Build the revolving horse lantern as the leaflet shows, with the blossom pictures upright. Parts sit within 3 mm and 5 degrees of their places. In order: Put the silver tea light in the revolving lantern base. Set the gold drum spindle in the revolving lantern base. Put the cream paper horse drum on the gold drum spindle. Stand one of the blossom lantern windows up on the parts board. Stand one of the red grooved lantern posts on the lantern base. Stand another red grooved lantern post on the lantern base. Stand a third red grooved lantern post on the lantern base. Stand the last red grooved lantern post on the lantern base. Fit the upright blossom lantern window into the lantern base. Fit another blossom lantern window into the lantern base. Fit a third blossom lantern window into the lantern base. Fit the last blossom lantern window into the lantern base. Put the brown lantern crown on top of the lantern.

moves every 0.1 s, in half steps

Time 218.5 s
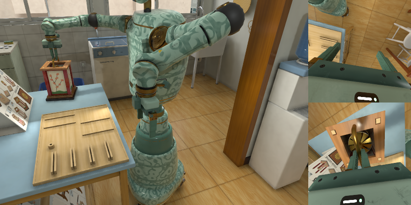C529 R332611601498600499598502518012e400550630 L494610405500600500539500408110e556520421

hold
hold
hold
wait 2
R504468499
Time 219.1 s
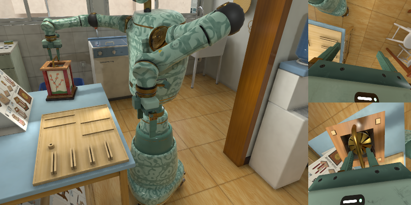C529 R332611601499600500598501518038e400550629 L494610405500600500539500408110e556520421

R512438498
R543430497
R578444494
R596460492
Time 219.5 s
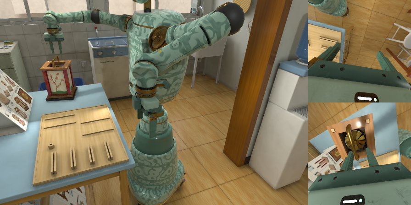C529 R340599601498600500598502518038e405545637 L494610405500600500539500408110e556520421

R600474491
R587482491
R567486493
R539492496
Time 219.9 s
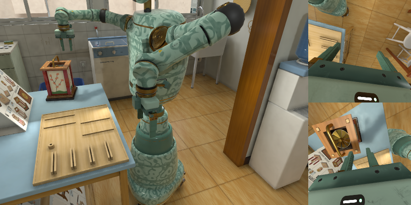C529 R358594599497600501598502518038e414545647 L494610405500600500539500408110e556520421

R515498500497500499500
hold
hold
hold
